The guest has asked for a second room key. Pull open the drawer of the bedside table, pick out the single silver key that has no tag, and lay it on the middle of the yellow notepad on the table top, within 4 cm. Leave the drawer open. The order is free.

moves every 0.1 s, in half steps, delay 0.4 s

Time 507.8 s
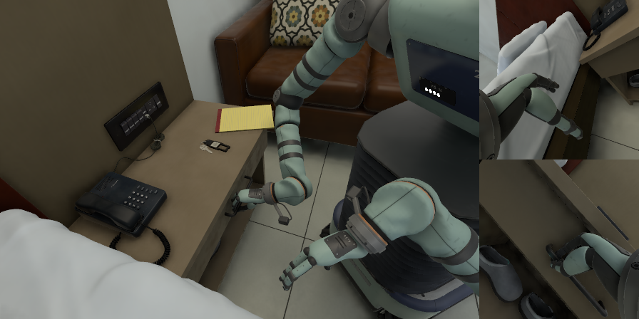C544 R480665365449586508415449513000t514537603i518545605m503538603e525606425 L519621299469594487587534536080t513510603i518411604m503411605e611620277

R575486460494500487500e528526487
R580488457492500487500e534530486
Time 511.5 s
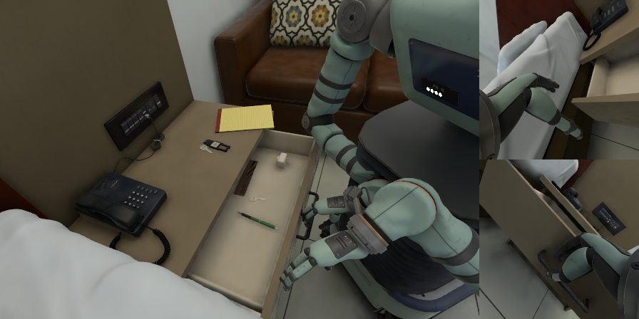C544 R534655343472596498406473518025t513521604i518558605m505558604e547619410 L519621299468594487587534536080t513510603i518411604m503411605e610620278

R500460502m498496500e534448509 L500462502e505442495
R504468501m498491500e535448507 L502468500e507442493
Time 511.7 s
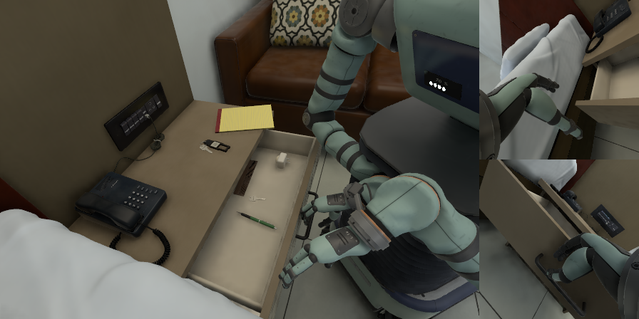C544 R534652342471596498406472518025t513521604i518558605m506559605e548614411 L518618298467594486587535535080t513510603i518411604m503411605e610615277

R507482503500500498500m498491499e529452504 L504482499500500498500e508446489
R504496501m499494500e514476502 L502498502
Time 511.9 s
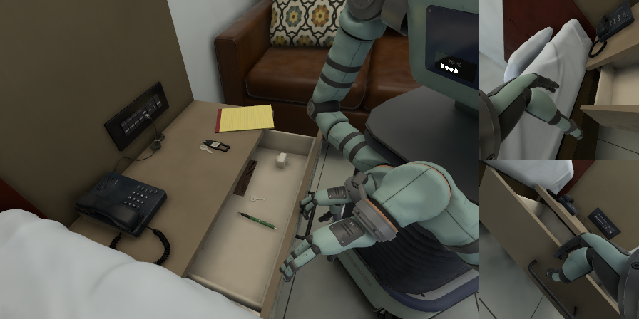C544 R533644342471596498406472518029t513521604i518558605m505566605e551607412 L518610299467593487586536535080t513510603i518411604m503411605e611608277

L500502500502500498500
Rm500499500
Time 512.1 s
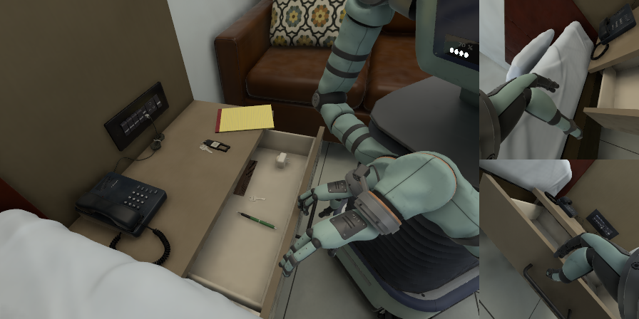C544 R533639343472596498405472517029t513521604i518558605m505568606e555601413 L518605299467593487586536535080t513510603i518411604m503411605e612601277

L500492500
R502494502
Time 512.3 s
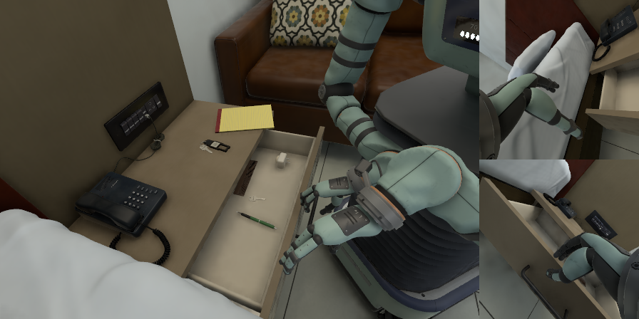C544 R533637343472596498405473517026t513521604i518558605m504561605e559596414 L519603299468594486587535536080t513510603i518411604m503411605e613595276

Rt500499500i500501500
Rt500494502i499507502m500495497
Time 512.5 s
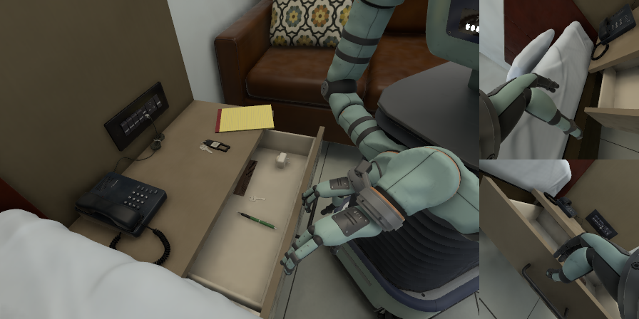C544 R534638343473596498405473517025t513521604i518558605m503559605e559595414 L519605299469594487587534536080t513510603i518411604m503411605e613594275

R500496500t500484502i498518502m501482484
Rt500476501i496525500m501480470
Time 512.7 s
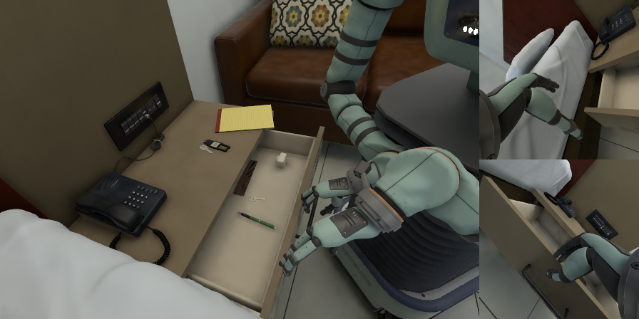C544 R533638343473596498405474517025t513521604i518558605m503558605e559595414 L518604299469594487587534536080t513510603i518411604m503411605e613595275

Rt500474498i496523497m501485464
Ri498515497m500495474
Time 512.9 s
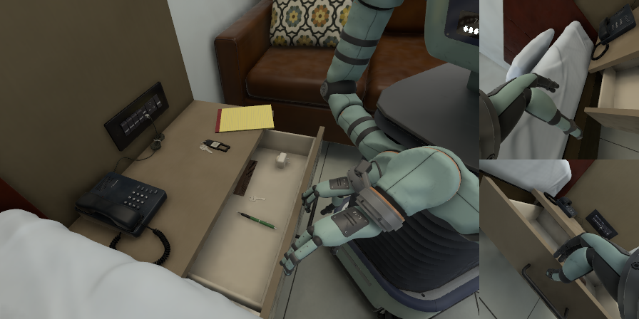C544 R534638343473596498405473518025t513521604i518558605m503558605e559595414 L519604299469594487587534536080t513510603i518411604m503411605e613595275

Ri498507498m501498488
Rm501499495
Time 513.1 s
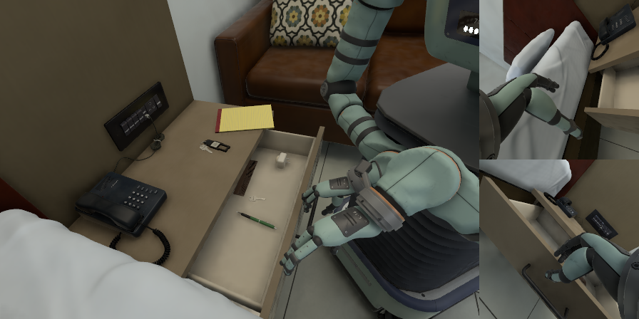C544 R533638343473596498405473517031t512515606i517565607m504552601e559595414 L519604299469594487587534536080t513510603i518411604m503411605e613595275

Rm501499497
R497494507500504500500t501507500i500496501m500500497
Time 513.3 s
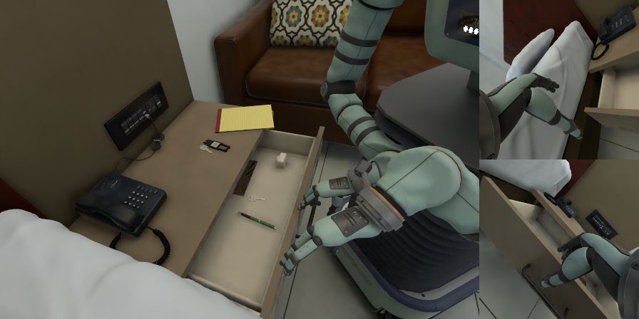C544 R533638343473596498405473518048t512499606i514582606m504538578e559595414 L519604299469594487587534536080t513510603i518411604m503411605e613595275

R487490522498512498500t500511497i500492499
R480488538495522497500t500515492i500488493e527500518
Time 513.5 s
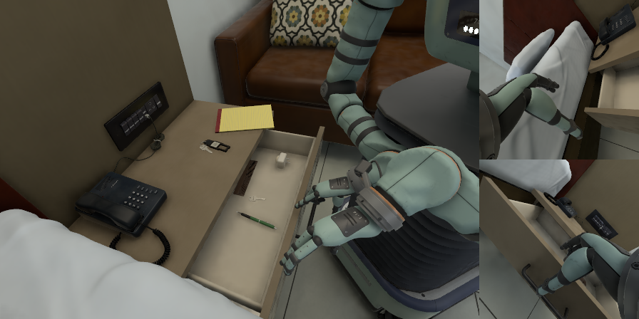C544 R533638343473596498405473518058t512492604i514587605m505537567e559595414 L519604299469594487587534536080t513510603i518411604m503411605e613595275

R474488553495530495500t500514487i500490490e540502522
R471490561495534495500t500511489i500490487e536500523
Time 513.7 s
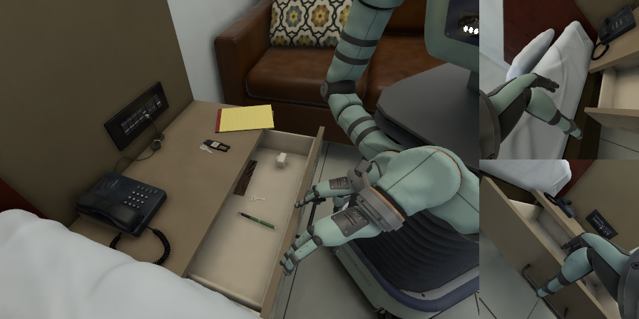C544 R533638343473596498405473518060t512490603i513588604m505536564e559595414 L519604299469594487587534536080t513510603i518411604m503411605e613595275

R471494563495534495500t501511493i501490491e537500518
R473500563495534495500t500507498i500493497e542500512
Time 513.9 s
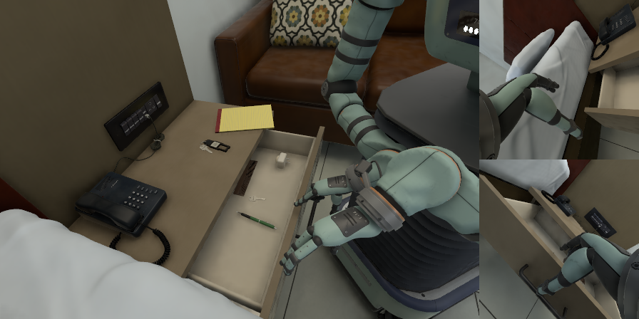C544 R532637345473596498406474522052t513496604i513584606m505537563e560595415 L519604299469594487587534536080t513510603i518411604m503411605e613595275

R473506563495536497500t500504499i500496498m500500499e534500509
R471512561495536497500t500499500i500499500m501500500e521498505
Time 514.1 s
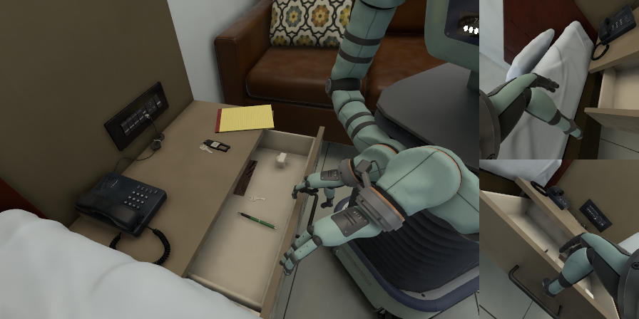C544 R529636350476597499408477532038t513505597i513574600m505537562e565595418 L519604299469594487587534536080t513510603i518411604m503411605e613595275

R469520560495536495500t500500499i501497499m501500500e512498500
R470526555495536495500t500507498i501491497m500500499e509500493
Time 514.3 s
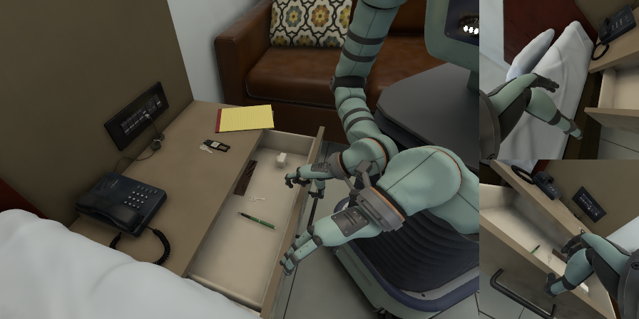C544 R526636357478598500413480545029t513511591i513569593m505537562e569595420 L519604299469594487587534536080t513510603i518411604m503411605e613595275

R467532548495534495500t500502500i500498500m499500500e511504480
R466538544495534495500t500505499i500495499m499500499
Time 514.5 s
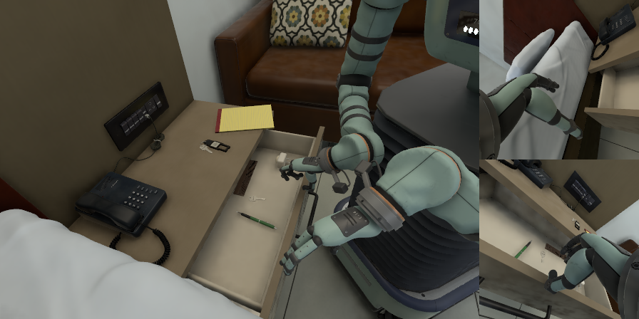C544 R522637364480598501419483556024t513515591i513565592m505537562e573595422 L519604299469594487587534536080t513510603i518411604m503411605e613595275

R467542538495534495500t500498501i499503502m500500501
R464546530495534495500
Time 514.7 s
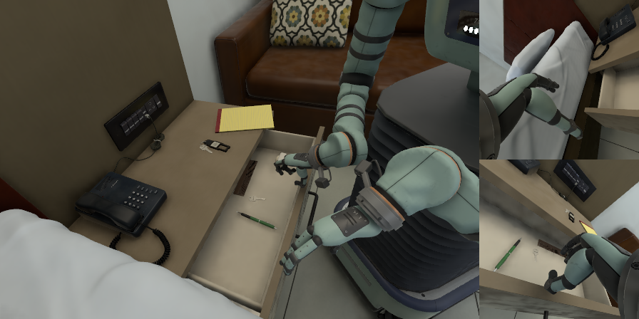C544 R519639371483599502427486567024t513514591i513565592m506537562e574595422 L519604299469594487587534536080t513510603i518411604m503411605e613595275

R463550524495536495500
R466550517495534495500i500501500
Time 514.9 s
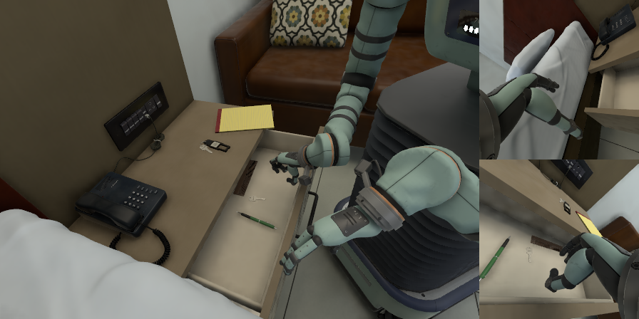C544 R515643376486599502437489577017t513518590i514559590m505537562e576595421 L519604299469594487587534536080t513510603i518411604m503411605e613594275

R469548511495530497500e454502467
R473542506495526497500e453498471
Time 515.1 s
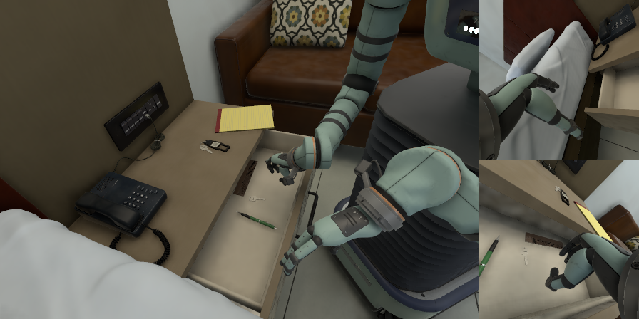C544 R511648380488599502447492585017t513519590i514559591m505537562e575596418 L519604299469594487587534536080t513510603i518411604m503411605e613595275

R478532503495522497500e459498474
R486522502496516499500
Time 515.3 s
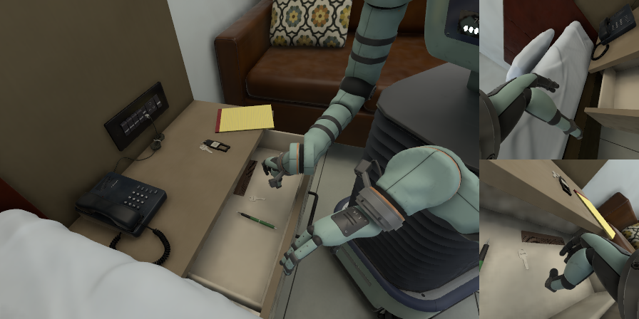C544 R507654383491600501459495591020t513517590i514562592m505537562e572596413 L519604299469594487587534536080t513510603i518411604m503411605e613595275

hold
R498498500500502500500
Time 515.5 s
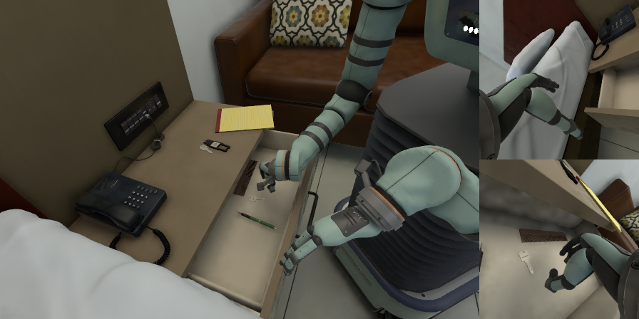C544 R504659384493600501468497595020t513517591i514562592m505537563e567597409 L519604299469594487587534536080t513510603i518411604m503411605e613595275

hold
hold
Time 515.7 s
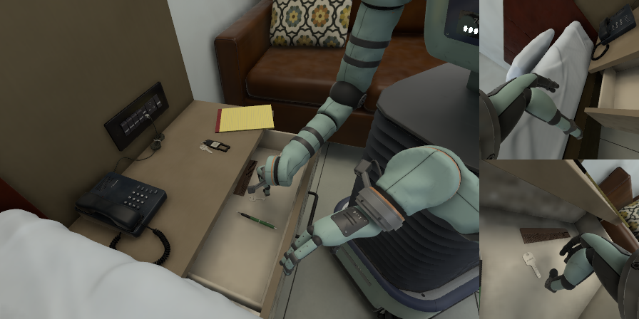C544 R502664385494600500477499597020t513516591i514562592m505537563e563596406 L519604299469594487587534536080t513510603i518411604m503411605e613595275

R489508494
R476520488
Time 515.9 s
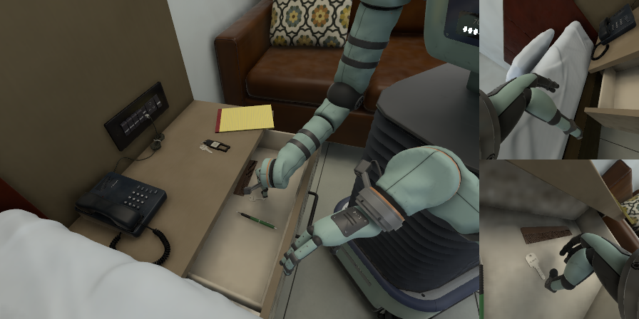C544 R500666385495600499482500598020t513516591i514562592m505537563e562596405 L519604299469594487587534536080t513510603i518411604m503411605e613595276

R472522486
R476520488
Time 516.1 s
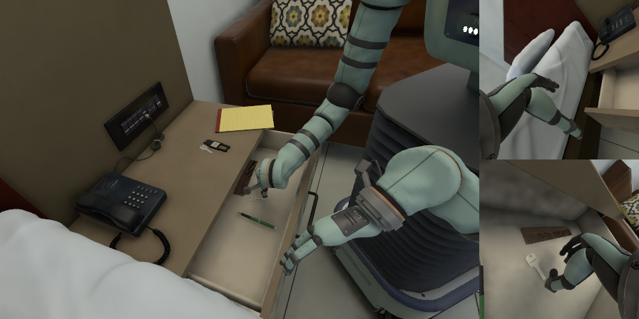C544 R500666385495600499482500598020t513516591i514562592m505537563e562596405 L519604299469594487587534536080t513510603i518411604m503411605e613595276

R482516491
R491512495
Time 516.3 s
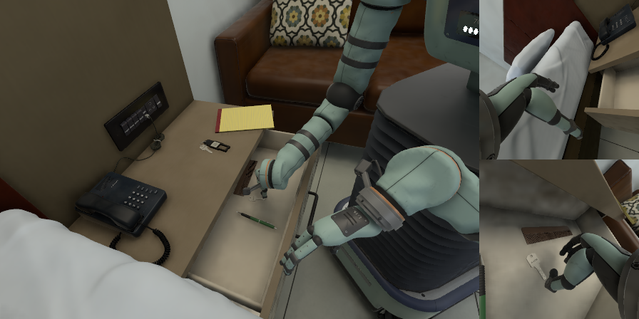C544 R499667384495600499482500598020t513516591i514562592m505537563e560596404 L519604299469594487587534536080t513510603i518411604m503411605e613595276

R496506499
R500500500
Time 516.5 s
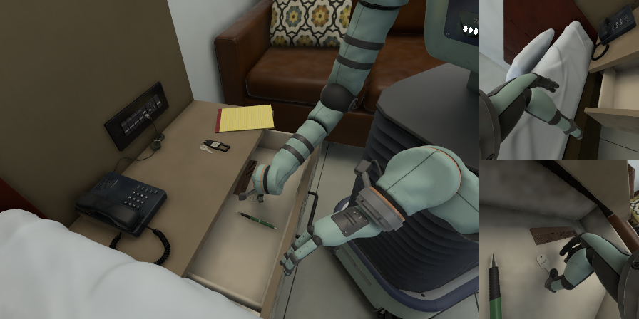C544 R496670382495600500482500598020t513516591i514562592m505537563e555595402 L519604299469594487587534536080t513510603i518411604m503411605e613595276

hold
hold
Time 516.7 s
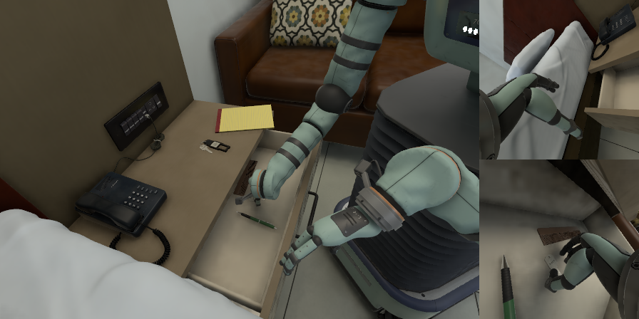C544 R494673381495600500482500598020t513516591i514562592m505537563e552594399 L519604299469594487587534536080t513510603i518411604m503411605e613595276

R502500500
R500502500
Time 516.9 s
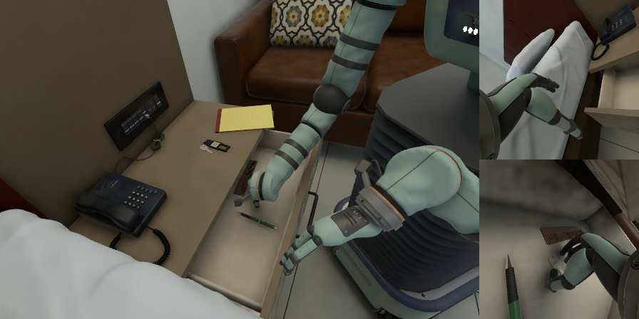C544 R493674381495600499482500598020t513516591i514562592m505537563e551594399 L519604299469594487587534536080t513510603i518411604m503411605e613595276

R500500500
hold
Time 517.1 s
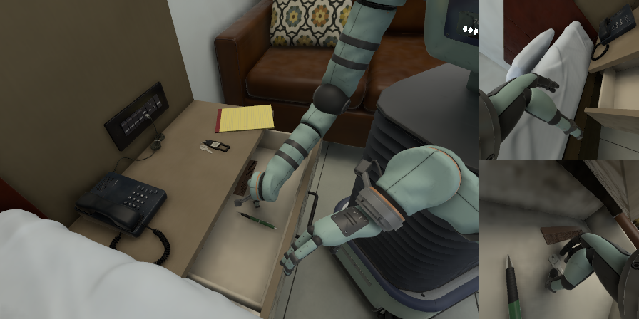C544 R493674381495600499482500598020t513516591i514562592m505537563e551594399 L519604299469594487587534536080t513510603i518411604m503411605e613595276

hold
R502500500
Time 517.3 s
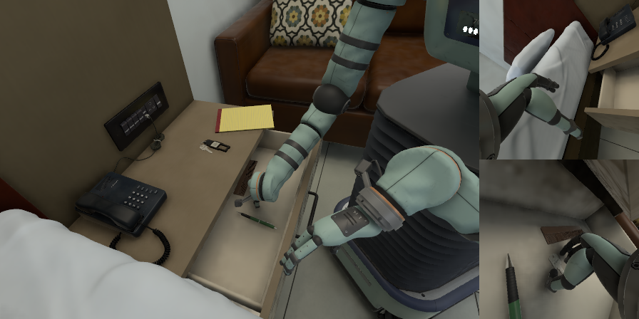C544 R493674381495600499482500598020t513516591i514562592m505537563e551594398 L519604299469594487587534536080t513510603i518411604m503411605e613595276

R502504500i500501500
hold
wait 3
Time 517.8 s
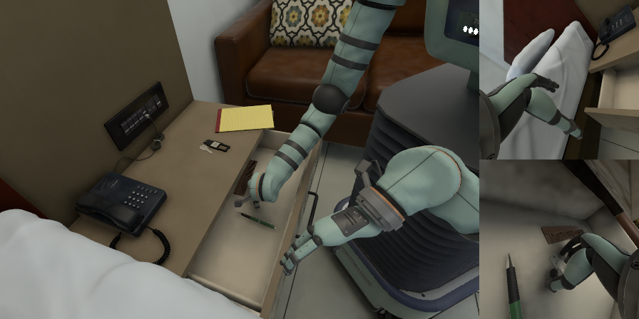C544 R493675381495600500482500598020t513516590i514562591m505537563e550594398 L519604299469594487587534536080t513510603i518411604m503411605e613595276

Rt501504501i500496501
hold
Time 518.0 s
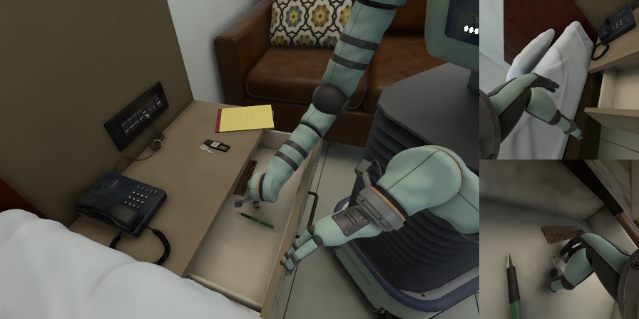C544 R493675381495600500482500598020t513517590i514562591m505537563e550593398 L519604299469594487587534536080t513510603i518411604m503411605e613595275

hold
Ri501496501
Ri500496501
Rt500503501i500496501
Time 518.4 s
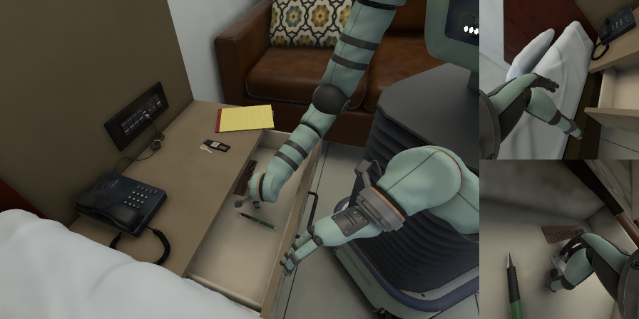C544 R493675381495600499482500598020t513517590i514562591m505537563e550593398 L519604299469594487587534536080t513510603i518411604m503411605e613595275

Rt500503500i500496500
Rt501503500i501496500
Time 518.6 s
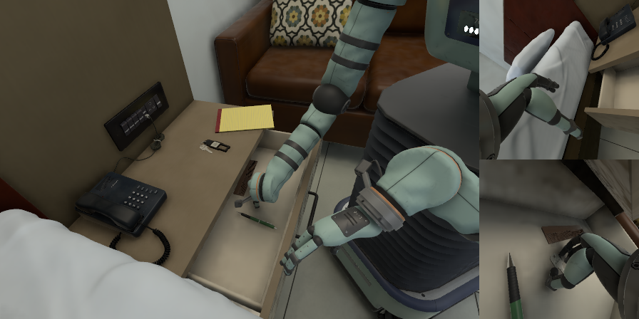C544 R493675381495600499482500598017t514519590i514559591m505537563e550593398 L519604299469594487587534536080t513510603i518411604m503411605e613595275

Rt501503500i501496500
Rt500503501i500496501
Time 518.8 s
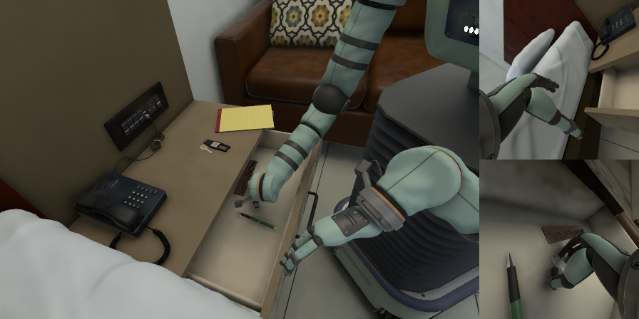C544 R493675381495600499482500598015t514520590i514557591m505537563e550593398 L519604299469594487587534536080t513510603i518411604m503411605e613595275

Rt500500501i500500501
Rt500502499i500498499m500500498
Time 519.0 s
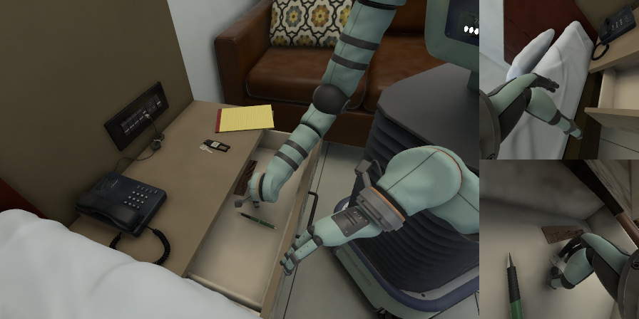C544 R493675381495600499482500598013t514521590i514555591m505537563e550593398 L519604299469594487587534536080t513510603i518411604m503411605e613595276

Rt501503499i501497499m500500497
Rt501504499i501496499
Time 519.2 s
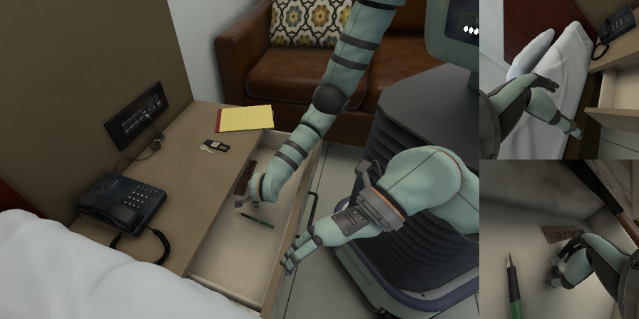C544 R493675381495600499482500598011t514522590i515554591m505537563e550593398 L519604299469594487587534536080t513510603i518411604m503411605e613595276

Rt501505499i501495499m500500497
Ri501494498m500500497
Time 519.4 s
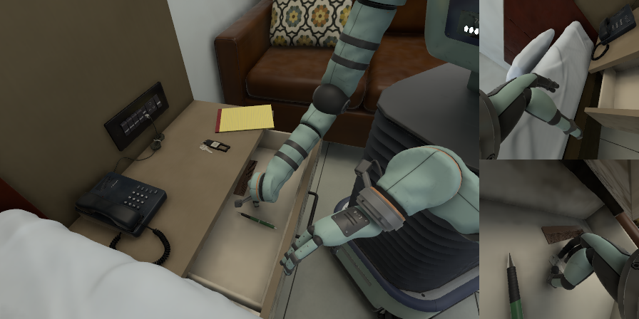C544 R493675381495600499482500598010t514522590i515553591m505537563e550593398 L519604299469594487587534536080t513510603i518411604m503411605e613595276

hold
hold
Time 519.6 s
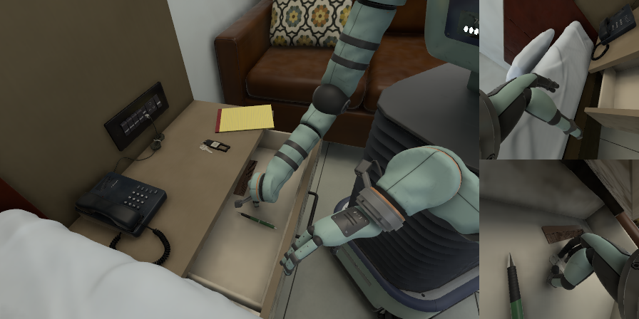C544 R493675381495600499482500598010t514523590i515554591m505537560e550593398 L519604299469594487587534536080t513510603i518411604m503411605e613595276

R500494502t500505498m500500497
R504482501
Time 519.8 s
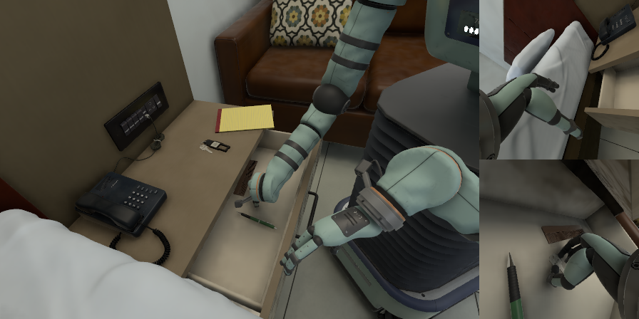C544 R493675381495600499482500598010t514523590i515554591m505537559e550593398 L519604299469594487587534536080t513510603i518411604m503411605e613595276

R512468500t501506498i501494498
R522456499m500500498
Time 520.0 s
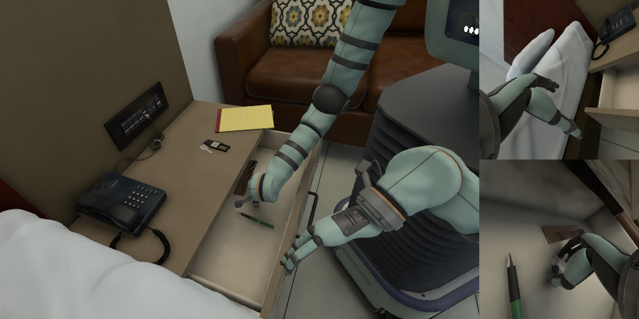C544 R493675381495600499482500598010t514523590i515554591m505537557e550593398 L519604299469594487587534536080t513510603i518411604m503411605e613595276

R528444500e543508516
R533434503e549508515
